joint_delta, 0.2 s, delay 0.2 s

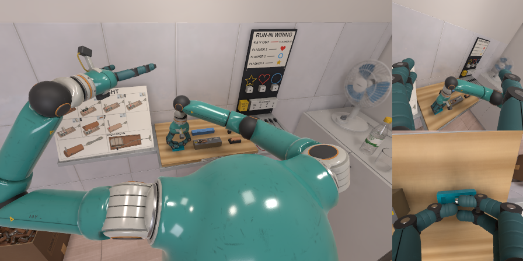R joints 89 15 -53 62 -114 94 148, 545 57 34, 1 7 -100, -1 100 7, 0, tips 0 -9 129, 12 8 130, -12 5 129. L joints 42 72 39 138 -89 65 -47, 389 220 487, 76 -65 -7, -61 -74 29, 126, tips 0 75 145, 12 -74 147, -12 -74 147. Torso joints 447. Base. Camera -226 194 731, 76 -22 -61, -24 -97 5

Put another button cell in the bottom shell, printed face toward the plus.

R515501502496512516479500t500502499i500497499m500500500 B500500500
